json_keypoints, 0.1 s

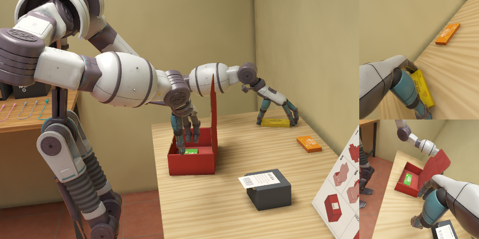R 424 -378 190, 1 0 -100, 34 94 1, 68, tips 21 14 153, 30 102 155, 6 102 155. L 817 184 15, 4 6 -100, -96 29 -2, 119, tips 21 18 150, 29 -129 153, 6 -137 152. Base. Camera 446 -1862 823, -2 94 -35, 100 -1 -8
{"right": {"points": [422.1, -378.9, 310.4, 408.9, -419.8, 190.0, 438.7, -337.1, 190.7], "thumb": [21.1, 13.7, 153.5], "index": [30.0, 101.8, 154.5], "middle": [5.5, 102.2, 154.9]}, "left": {"points": [813.1, 176.8, 135.0, 751.0, 204.5, 14.1, 883.8, 163.6, 16.5], "thumb": [21.3, 18.2, 150.1], "index": [29.3, -129.4, 153.2], "middle": [5.9, -137.0, 152.4]}, "base": [0.0, 0.0, 0.000]}

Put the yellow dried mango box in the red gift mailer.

{"right": {"points": [423.0, -378.6, 310.6, 409.8, -419.6, 190.3, 439.6, -336.9, 191.0], "thumb": [21.2, 13.2, 152.7], "index": [30.0, 101.9, 154.6], "middle": [5.5, 102.3, 154.9]}, "left": {"points": [814.0, 177.7, 129.8, 750.9, 205.4, 10.4, 880.8, 165.5, 9.8], "thumb": [21.3, 19.4, 148.7], "index": [29.9, -129.7, 153.0], "middle": [5.9, -128.5, 154.4]}}
